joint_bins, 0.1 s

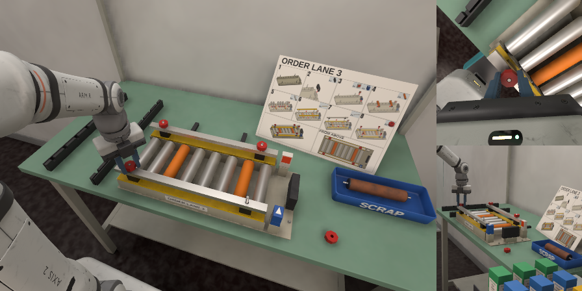R joints -25 -2 127 0 55 -35, 378 145 107, 0 -1 -100, 86 -51 0, 29. Torso joints 387. Base. Camera 68 -235 616, 66 25 -71, 36 -93 1

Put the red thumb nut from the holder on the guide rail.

128 128 128 128 127 169 0 128 128 128 128
